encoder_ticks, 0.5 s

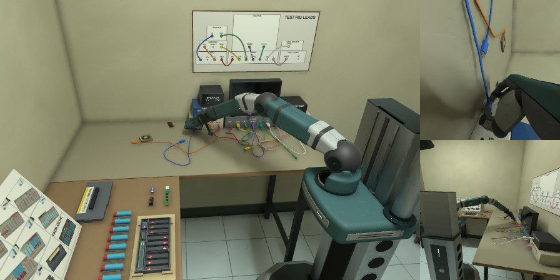R joints 55 71 51 3 -61, 510 -691 842, -16 -69 -71, 98 -19 -4, 5, tips 19 33 107, 19 59 108, 7 45 63. Torso joints 606. Base. Camera 598 764 1633, -10 -85 -51, -99 11 2
2678,2859,2630,2088,1355,5,19,33,107,19,59,108,7,45,63,606,0,0,2048

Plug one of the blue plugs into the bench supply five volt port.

2681,2872,2607,2097,1353,0,20,50,97,22,43,98,7,45,63,606,0,0,2048
